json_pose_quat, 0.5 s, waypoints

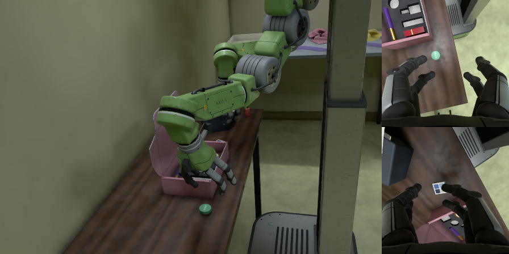R 277 45 111, 6 -5 -100, -81 58 -8, 39, tips 18 -55 147, 18 1 142, -18 1 142, -18 -80 144. L 242 472 143, -9 -34 -93, -97 26 -1, 95, tips 19 67 147, 18 -44 147, -18 -29 146, -18 49 146. Base. Camera 6 1190 673, 31 -84 -44, -95 -29 -12
{"right": {"position": [0.277, 0.045, 0.111], "rotation": [0.014, -0.455, 0.889, -0.037], "gripper": 0.039, "thumb": [0.018, -0.055, 0.147], "index": [0.018, 0.001, 0.142], "middle": [-0.018, 0.001, 0.142], "ring": [-0.018, -0.080, 0.144]}, "left": {"position": [0.242, 0.472, 0.143], "rotation": [0.142, 0.597, -0.782, 0.112], "gripper": 0.095, "thumb": [0.019, 0.067, 0.147], "index": [0.018, -0.044, 0.147], "middle": [-0.018, -0.029, 0.146], "ring": [-0.018, 0.049, 0.146]}, "base": [0.000, 0.000, 0.000]}

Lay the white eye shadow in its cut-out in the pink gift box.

{"right": {"position": [0.270, 0.046, 0.054], "rotation": [0.017, -0.528, 0.848, -0.040], "index": [0.018, 0.001, 0.143], "middle": [-0.018, 0.001, 0.143]}, "left": {"gripper": 0.096, "middle": [-0.018, -0.030, 0.146]}}
